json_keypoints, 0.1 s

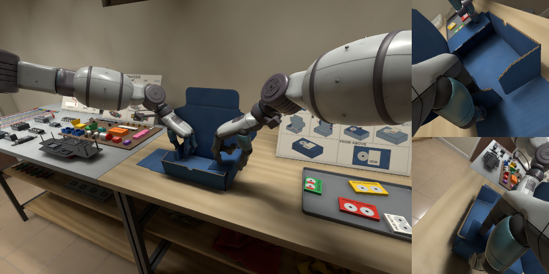R 611 -114 942, 0 6 -100, 4 100 6, 25, tips 21 27 153, 22 91 155, 9 54 94. L 712 113 873, 7 -2 -100, 3 100 -1, 0, tips 18 -47 152, 28 -64 153, 6 -66 154. Base. Camera 116 -264 1279, 82 38 -43, 40 -92 -4
{"right": {"points": [610.9, -120.9, 1061.6, 609.8, -136.8, 940.5, 611.6, -91.5, 943.1], "thumb": [21.5, 26.6, 153.0], "index": [22.1, 90.6, 154.8], "middle": [8.7, 54.4, 94.4]}, "left": {"points": [703.6, 115.3, 992.5, 712.7, 123.5, 872.7, 712.1, 103.5, 873.0], "thumb": [18.5, -47.4, 152.0], "index": [27.7, -63.8, 153.3], "middle": [6.3, -65.9, 153.7]}, "base": [0.0, 0.0, 0.000]}

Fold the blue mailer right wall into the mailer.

{"right": {"points": [613.3, -119.6, 1063.8, 611.1, -137.2, 942.8, 613.0, -90.1, 945.1], "thumb": [21.5, 25.0, 153.0], "index": [21.5, 91.8, 154.8], "middle": [8.5, 54.2, 93.4]}, "left": {"points": [703.8, 114.8, 977.7, 711.2, 124.2, 857.9, 710.6, 104.3, 858.0], "thumb": [24.1, -72.8, 142.3], "index": [28.6, -48.5, 146.6], "middle": [6.6, -58.3, 150.2]}, "base": [0.1, 0.0, 0.000]}
